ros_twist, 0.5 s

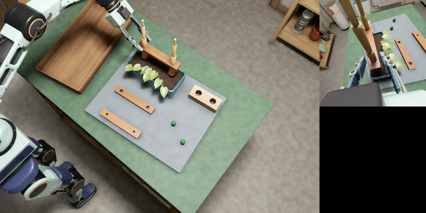R 699 -109 210, 6 -72 -69, -100 -10 1, 48. Base. Camera 181 -638 1276, 29 24 -93, 64 -76 0

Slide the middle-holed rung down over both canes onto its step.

twist: {linear: {x: -0.089, y: 0.126, z: 0.020}, angular: {x: 0.04, y: 0.00, z: -0.01}}
gripper: {position: 0.048}
cmd_vel: {linear: {x: 0.000, y: 0.000}, angular: {z: 0.000}}
